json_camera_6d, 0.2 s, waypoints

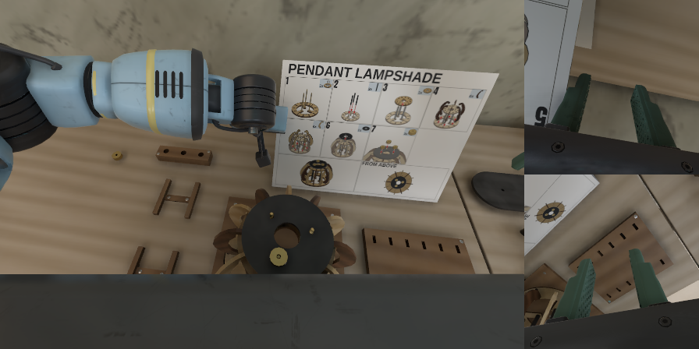R 417 -10 345, -1 54 84, 83 47 -29, 36. L 1 -118 565, 7 -4 100, -99 -11 7, 42. Base. Head 0 57. Camera 533, 0 -54 -84
{"right": {"position": [0.417, -0.010, 0.345], "rotation": [0.551, -0.700, 0.454, 0.835, 0.466, -0.294], "gripper": 0.036}, "left": {"position": [0.001, -0.118, 0.565], "rotation": [-0.104, 0.993, 0.048, -0.992, -0.107, 0.066], "gripper": 0.042}, "base": [0.000, 0.000, 0.000], "head": [-0.001, 0.995]}

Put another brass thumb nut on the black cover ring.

{"right": {"position": [0.417, -0.011, 0.345], "rotation": [0.551, -0.700, 0.454, 0.835, 0.466, -0.294], "gripper": 0.036}, "left": {"position": [-0.003, -0.118, 0.565], "rotation": [-0.104, 0.994, 0.040, -0.992, -0.106, 0.066], "gripper": 0.042}, "base": [0.000, 0.000, 0.000], "head": [-0.001, 0.995]}
